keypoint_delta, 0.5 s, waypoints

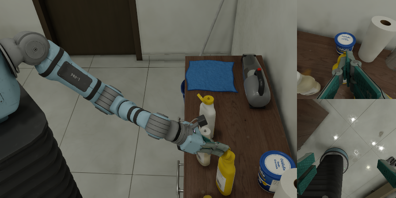R -377 691 65, 0 100 0, -77 0 -64, 120. L 162 780 579, 81 58 4, 12 -10 -99, 0. Camera 1017, -6 69 73, 100 8 0

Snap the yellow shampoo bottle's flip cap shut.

R500500500 L527497507501500501501500501
